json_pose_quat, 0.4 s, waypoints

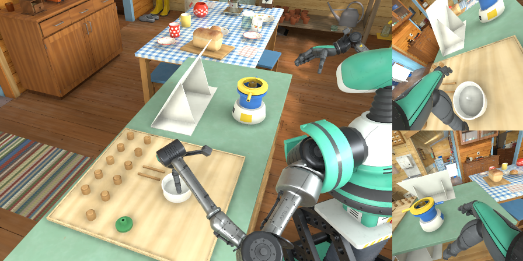R 636 -200 202, -28 71 -65, 92 39 4, 96, tips 15 -12 123, 21 106 124, 4 106 125, -13 107 122, -28 104 102. L 305 535 96, -1 -1 -100, -98 18 1, 96, tips 15 37 106, 21 -130 107, 4 -131 108, -13 -131 104, -31 -125 83. Base. Camera -384 715 858, 73 -27 -63, -35 -94 0
{"right": {"position": [0.636, -0.200, 0.202], "rotation": [0.339, -0.495, -0.762, -0.244], "gripper": 0.096, "thumb": [0.015, -0.012, 0.123], "index": [0.021, 0.106, 0.124], "middle": [0.004, 0.106, 0.125], "ring": [-0.013, 0.107, 0.122], "little": [-0.028, 0.104, 0.102]}, "left": {"position": [0.305, 0.535, 0.096], "rotation": [0.007, 0.641, -0.767, -0.001], "gripper": 0.096, "thumb": [0.015, 0.037, 0.106], "index": [0.021, -0.130, 0.107], "middle": [0.004, -0.131, 0.108], "ring": [-0.013, -0.131, 0.104], "little": [-0.031, -0.125, 0.083]}, "base": [0.000, 0.000, 0.000]}

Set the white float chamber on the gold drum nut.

{"right": {"position": [0.636, -0.200, 0.201]}, "left": {"position": [0.306, 0.526, 0.059], "thumb": [0.015, 0.030, 0.112], "index": [0.021, -0.120, 0.115], "middle": [0.004, -0.122, 0.116], "ring": [-0.013, -0.121, 0.113], "little": [-0.029, -0.117, 0.092]}}
